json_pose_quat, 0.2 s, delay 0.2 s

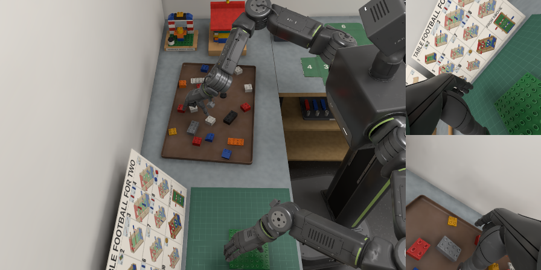R 576 -227 128, 0 0 -100, 89 -46 0, 60, tips 13 -11 103, 13 88 104, 5 36 63, -8 34 56, -18 33 50. L 504 327 112, 4 21 -98, -99 12 -1, 81, tips 13 10 103, 18 -89 104, 3 -90 105, -11 -90 102, -24 -88 86. Base. Camera 626 634 1093, -5 -61 -79, -99 14 -5
{"right": {"position": [0.576, -0.227, 0.128], "rotation": [0.001, 0.855, 0.518, -0.001], "gripper": 0.060, "thumb": [0.013, -0.011, 0.103], "index": [0.013, 0.088, 0.104], "middle": [0.005, 0.036, 0.063], "ring": [-0.008, 0.034, 0.056], "little": [-0.018, 0.033, 0.050]}, "left": {"position": [0.504, 0.327, 0.112], "rotation": [0.084, -0.662, 0.742, 0.068], "gripper": 0.081, "thumb": [0.013, 0.010, 0.103], "index": [0.018, -0.089, 0.104], "middle": [0.003, -0.090, 0.105], "ring": [-0.011, -0.090, 0.102], "little": [-0.024, -0.088, 0.086]}, "base": [0.000, 0.000, 0.000]}

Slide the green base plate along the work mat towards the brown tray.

{"right": {"thumb": [0.013, -0.010, 0.103], "index": [0.013, 0.089, 0.104], "ring": [-0.009, 0.033, 0.056]}, "left": {"position": [0.493, 0.376, 0.047], "rotation": [0.103, -0.653, 0.747, 0.077]}}
